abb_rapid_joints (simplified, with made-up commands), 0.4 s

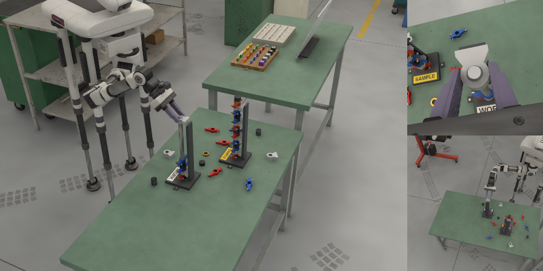R joints 64 92 -58 86 -91 78 -1, 866 -166 341, 65 27 -71, 39 -92 1, 33. Torso joints 517. Base. Camera 2112 -1123 1354, -61 54 -58, 67 74 -2
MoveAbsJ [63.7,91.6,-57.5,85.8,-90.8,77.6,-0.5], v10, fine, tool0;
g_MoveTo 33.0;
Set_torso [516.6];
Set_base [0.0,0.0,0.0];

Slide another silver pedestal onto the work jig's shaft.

MoveAbsJ [67.1,83.2,-63.5,92.8,-96.2,71.9,-0.3], v300, fine, tool0;
g_MoveTo 0.0;
Set_base [-0.2,0.0,0.0];
